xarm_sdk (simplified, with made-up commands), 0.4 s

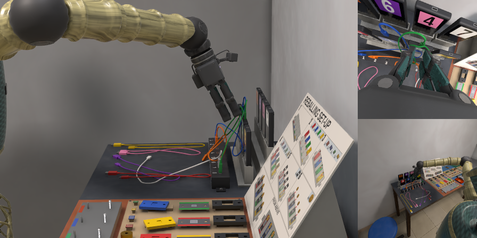R 786 -415 167, 41 -12 -90, -28 -96 0, 21. Base. Camera 284 -1889 521, 23 94 -23, 97 -24 -3
arm.set_servo_cartesian([785.5, -415.2, 167.1, 179.9, -25.4, -16.3])
arm.set_gripper_position(159)
base.move(0.0, 0.0, 0.0)

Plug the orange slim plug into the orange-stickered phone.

arm.set_servo_cartesian([726.3, -374.5, 160.5, 180.0, -15.6, -16.3])
arm.set_gripper_position(258)
base.move(0.1, 0.0, 0.0)
